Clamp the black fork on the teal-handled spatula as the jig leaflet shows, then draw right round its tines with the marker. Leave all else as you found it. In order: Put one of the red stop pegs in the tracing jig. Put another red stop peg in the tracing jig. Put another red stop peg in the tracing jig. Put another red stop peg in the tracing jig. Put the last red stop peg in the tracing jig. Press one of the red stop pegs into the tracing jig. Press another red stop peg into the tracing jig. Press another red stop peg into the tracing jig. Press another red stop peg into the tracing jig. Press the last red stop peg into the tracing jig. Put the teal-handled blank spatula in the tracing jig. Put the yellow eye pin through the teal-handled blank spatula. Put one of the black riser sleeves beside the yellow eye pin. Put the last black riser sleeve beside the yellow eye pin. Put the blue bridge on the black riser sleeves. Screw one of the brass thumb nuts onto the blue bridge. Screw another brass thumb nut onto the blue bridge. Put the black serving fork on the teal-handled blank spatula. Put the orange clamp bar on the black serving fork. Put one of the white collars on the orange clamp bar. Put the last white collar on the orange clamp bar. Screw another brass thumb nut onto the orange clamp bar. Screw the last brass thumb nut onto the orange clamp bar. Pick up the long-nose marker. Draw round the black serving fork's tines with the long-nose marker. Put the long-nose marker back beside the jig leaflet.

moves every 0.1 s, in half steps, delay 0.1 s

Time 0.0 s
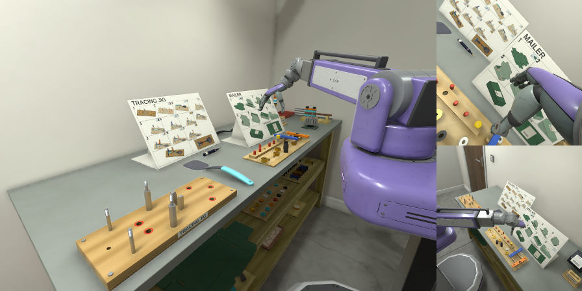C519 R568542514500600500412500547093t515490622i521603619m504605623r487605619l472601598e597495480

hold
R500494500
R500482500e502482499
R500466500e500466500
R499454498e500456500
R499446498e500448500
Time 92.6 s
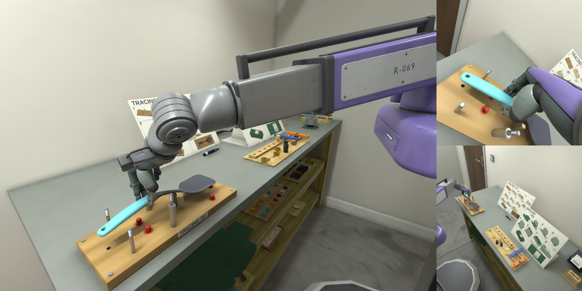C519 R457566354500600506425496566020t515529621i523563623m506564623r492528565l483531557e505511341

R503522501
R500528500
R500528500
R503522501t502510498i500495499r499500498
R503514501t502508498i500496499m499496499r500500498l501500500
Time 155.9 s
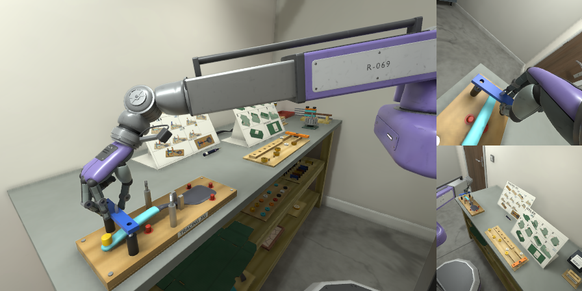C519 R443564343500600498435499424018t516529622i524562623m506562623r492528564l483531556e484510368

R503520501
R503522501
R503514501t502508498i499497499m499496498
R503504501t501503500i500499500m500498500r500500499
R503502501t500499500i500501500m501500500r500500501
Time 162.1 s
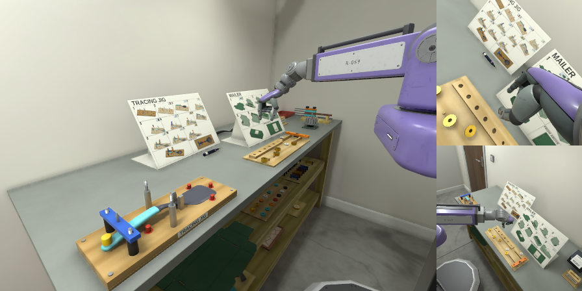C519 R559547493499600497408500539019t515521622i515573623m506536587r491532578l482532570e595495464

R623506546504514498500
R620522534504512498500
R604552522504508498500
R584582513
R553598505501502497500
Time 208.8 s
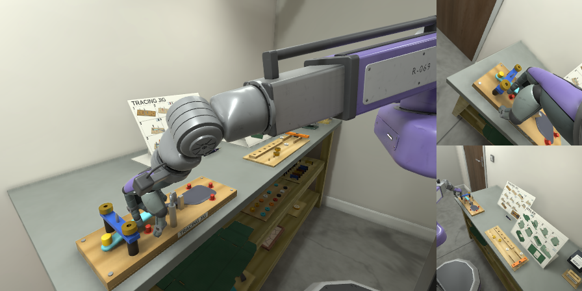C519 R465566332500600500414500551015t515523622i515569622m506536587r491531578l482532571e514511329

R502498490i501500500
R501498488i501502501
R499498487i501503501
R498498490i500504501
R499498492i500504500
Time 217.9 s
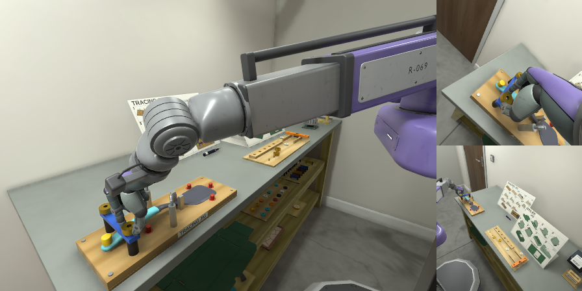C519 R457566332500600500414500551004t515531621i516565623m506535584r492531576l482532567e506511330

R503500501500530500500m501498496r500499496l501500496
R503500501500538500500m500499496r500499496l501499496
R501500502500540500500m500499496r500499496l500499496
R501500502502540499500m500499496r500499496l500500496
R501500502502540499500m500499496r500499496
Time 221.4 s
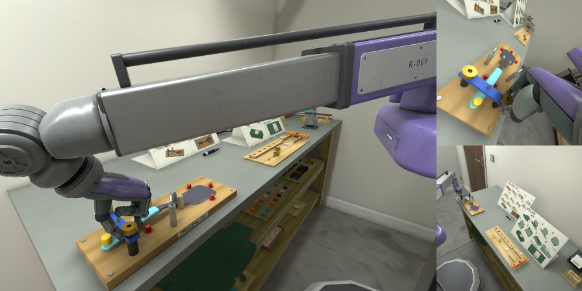C519 R456566332500600500562500579007t513528622i515567623m507533570r493529565l483531557e466512316

R503498501500430500500t501491500i500509500m500500507r499501506l500500505
R503498501501426502500t501493500i500505500m499502511l499501510
R503498501501426502500t501499501i500501500m499502509l500501506
R504498498501426502500i500498500r500501503
R504498500499426503500m500502504r500501503l500501502
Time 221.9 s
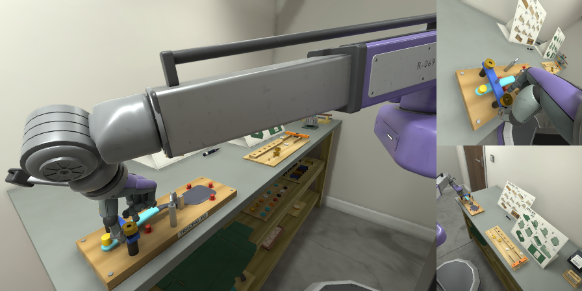C519 R456566332501600500504500600020t515519622i515575623m506534581r492530571l482531564e482512314

R503498503498426501500m500501503r500501503
R503500501500426500500t500501500m500501503r500501503l500501502
R503500501501424502500m500501503r499501503l500501502
R503498501499426503500t500502500i500498500r499501503l500501505
R503496501499434503500t500506500i500495500l500500504
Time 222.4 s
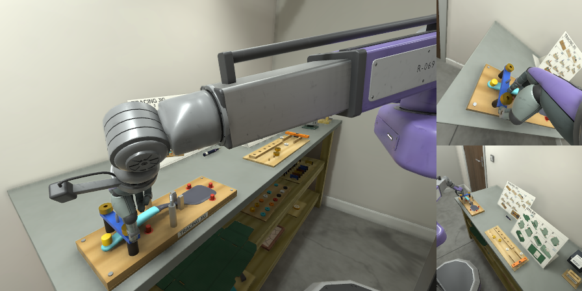C519 R456567332501600501440500580018t515522622i515573623m506536586r492531576l482532567e499512321

R503498501499448503500i500495500r500500501
R501498502498470501500t500505500i500494500
R501498502498488501500t500505499i500494499
Rt500505499i501494499
Rt501507498i501493499
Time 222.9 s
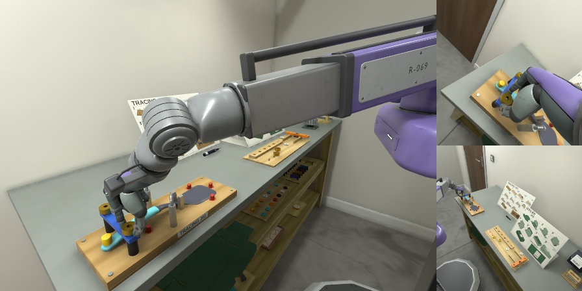C519 R456566332500600500414500551009t515527622i515567623m506536587r491532579l482532570e506511329

Rt502522492i503478494m500499496r500499496l501500498
R503498501t504534483i506464486m500498496l502499496
Rt505537480i508461483m500498496r500499496
Rm500498496r500499496l502499496
Rt504536481m500498496r500499496l501499496
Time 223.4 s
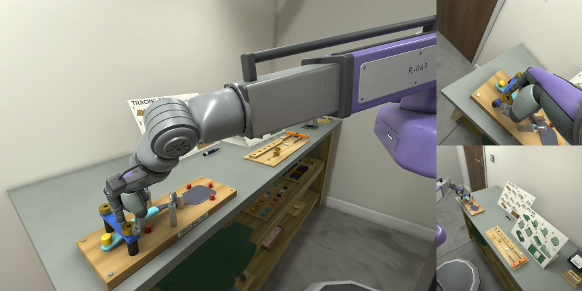C519 R457567332500600500414500551005t516530621i515565623m506535583r491531576l483531567e506512330

Rm500499496r500499496l501499496
R501498502500510500500m500499496r500499496l501499496
R500498500500526500500i508461483m500499496r500499496l501500497
R502498499500536500500m500499496r500499496
R503498501500538500500t506536481m500499496r500499496l500501498
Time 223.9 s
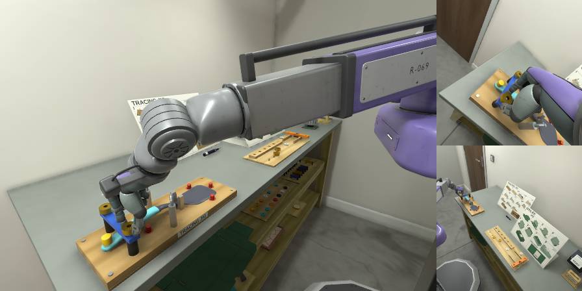C519 R456567332500600500419500558003t514530622i515565623m507533577r491529571l484530560e505512327

R501498502499540498500t508535481m500499496r500499496
R501498502499540498500
R503498501500538500500m500500497r500500496l500500499
R503498501500538500500
R502498499500540500500
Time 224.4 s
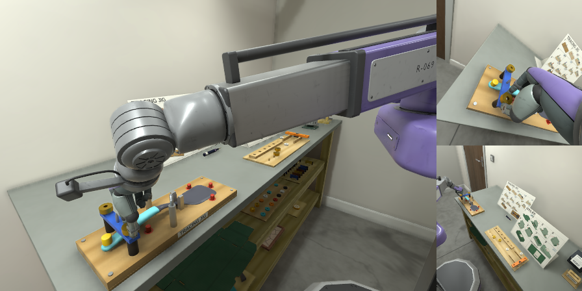C519 R456567332500600500445500583003t514530621i515564623m507532572r492528567l483531558e498512321

R500498500500540500500
R500498500499540498500
R501498502499538498500
R501498502500538500500
R501498502500538500500
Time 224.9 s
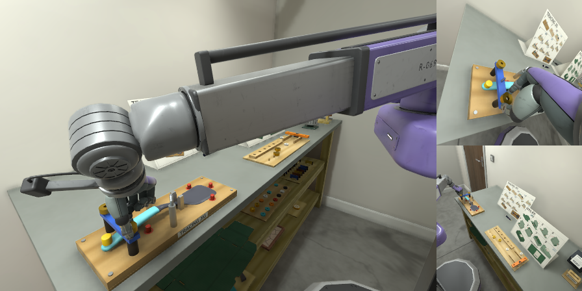C519 R456567332500600500478500598003t514530621i515564623m507532571r492528565l483531557e489512315

R501498502499540498500
R501498502499540498500
R500498500500540500500
R500498500500538500500
R501498502499538498500
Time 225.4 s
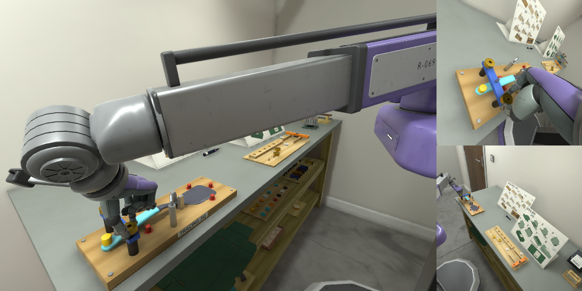C519 R456567332500600500515500599003t513530621i515564623m507532571r492528565l483531557e479512313

R501498502499538498500
R501498502500540500500
R501498502500540500500t509536481m500501499r500501498
R501498502500538500500
R501498502500538500500
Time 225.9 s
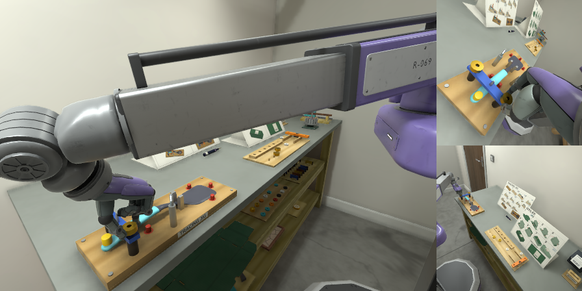C519 R456567332500600500549500587003t514530621i515564623m507532571r492528565l483531557e470512315

R501498502500530500500
hold
R501498502498504501500
hold
hold
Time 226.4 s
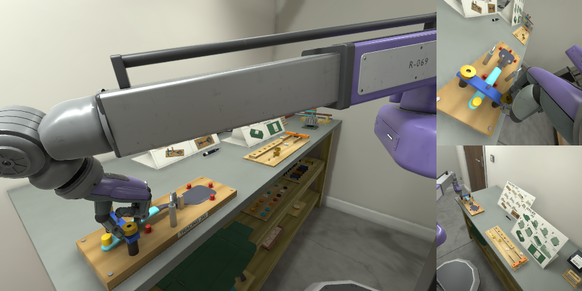C519 R456567332500600500566500575004t515530622i515564623m507533570r492529565l483531557e465513317

R499496503t504520492i503480494r500500499
Rt499500500i500501500r500499500
Rt500499500r499500500
R501496502500496500500r500500499
R503496501500478500500t501500500i500499500r500501500
R503496501500458500500t501499500i500501500
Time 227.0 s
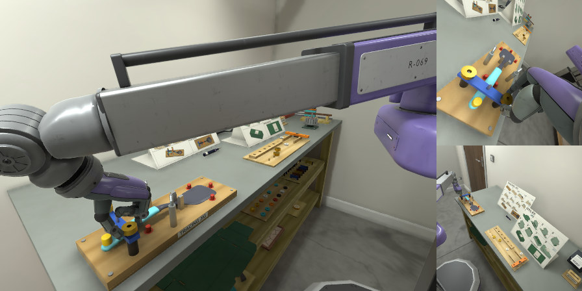C519 R456566332500600500564500577007t514528622i515567623m507533570r492529565l483531557e465512317

R503498501500440500500t501496499i500504500m500500501l500500501
R503498501500430500500t500491499i500508500m500502505r500500503l500499505
R503498501500426500500m500501510l500500508
R503498501501426502500t500497501i500503500m500502512r499502509l500501506
R504500500499426503500t500501501i500499500l500502509
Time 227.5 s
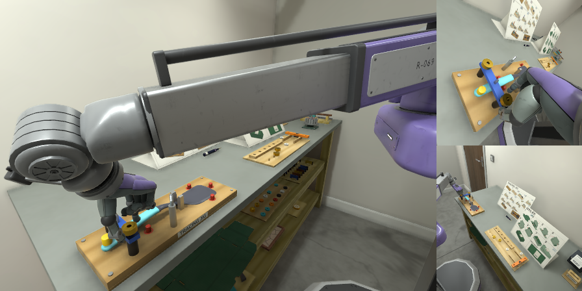C519 R456566332501600500511500599020t515520621i515575623m507534577r492529569l483530562e478512314

R504500500498424501500m500501503r499502506
R503498501500424500500t500502500m499501503
R503498501501426502500m499501503r500500502
R503498501499426503500l500501502
R503498501499428503500t500502500i500493500m500501502
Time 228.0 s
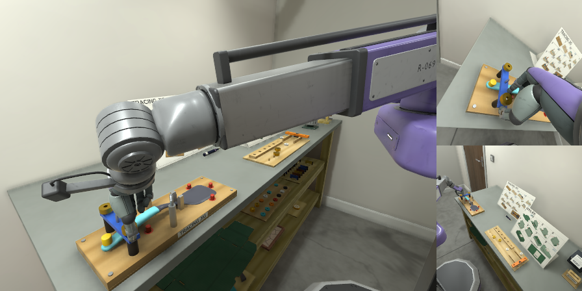C519 R456567332501600500446500584018t515522622i515573623m506536585r491531578l482531569e496512319

R503498501499434503500t500505500i500490499
R503498501498446501500
R502498504498468501500t500505500i500498500
R503498501t500504500i500499500
Rt500500499
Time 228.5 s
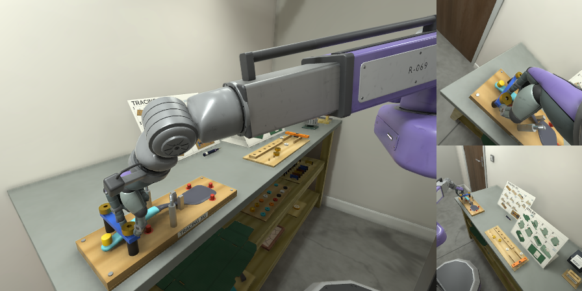C519 R456566333500600500414500551010t515527622i515567623m506536587r491531578l482532570e506511329

Rt501513496i502485497m500499498r500499497l501500499
Rt503524490i505472491m500498496r500499496l501499497
Rt504533485i507463485m500498496r500499496l502499496
Rt505535483i506461483m500498496r500499496l502499496
R502498499t508535482i503462482m501498496r500499496l502500496
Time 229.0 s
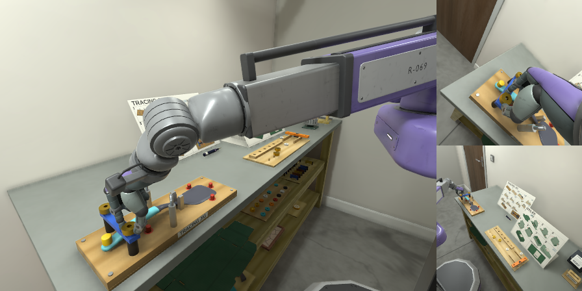C519 R456567333500600500414500551005t512530621i518564623m506535583r491530575l483531566e506511330

Rm501499496r500499496l501499496
Rt510535482m500499496r500499496l501499496
Rt509527488i505470489m500499496r500499496l500499496
R503498501500510500500t509528487i505469488m500499496r500499496
R503498501500526500500t508532485i506465486m500499496r500499496
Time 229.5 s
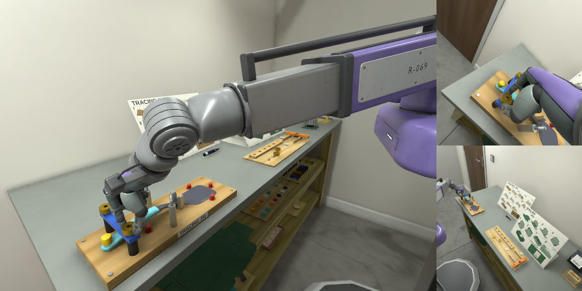C519 R456567332500600500415500552004t514530621i515564622m507533577r492529570l484530560e506511330

R502498499500536500500t505524490i504473491m500499496r500499496l500501498
R502498499500538500500t505525490i505473491m500499496r500500496
R500498500500540500500t506528487i502468487m500500497
R499498498500540500500t511531485i499464484r500500497
R502498499500540500500t509535482i507462483m500501498r500500497
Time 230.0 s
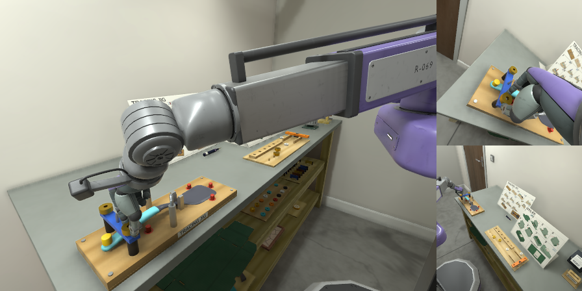C519 R456567332500600500436500577004t514530621i515564622m507532571r492528566l483531557e501512323

R502498499500540500500t508532484i506466486
R500498500500540500500t508535482i508462483r500501498
R500498500500538500500i507462483r500501498
R500498500500540500500
R500498500499540498500
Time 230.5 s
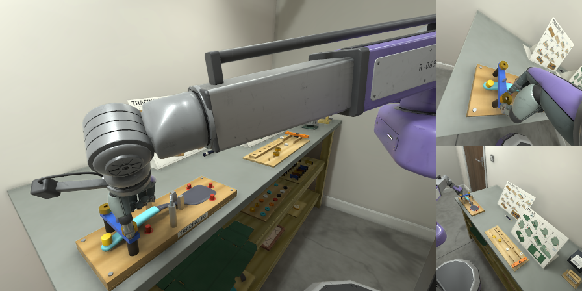C519 R457567332499600500468500595004t515530621i516564622m507532569r492529564l483531556e493512317

R500498500499540498500
R500498500500538500500
R500498500500538500500
R500498500500540500500
R500498500500540500500
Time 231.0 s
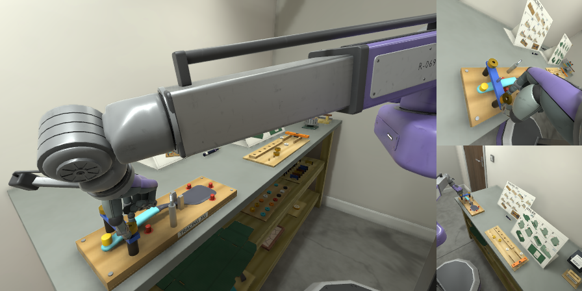C519 R457567332500600500504500600004t513530621i516564623m507532569r492529564l483531556e484512314

R501498502499540498500
R501498502499540498500
R500498500500540500500t512535481
R500498500500540500500
R501498502500540500500
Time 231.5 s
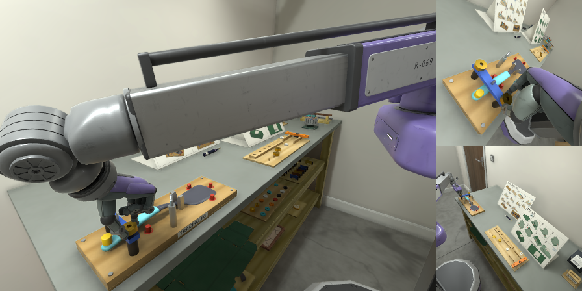C519 R456567332500600500539500592003t511530621i517564623m507532569r492529564l483531556e474512314

R501498502499534498500
R501498502499524498500
R501498502498516501500t515535481
R501498502498514501500
R500498500500514500500
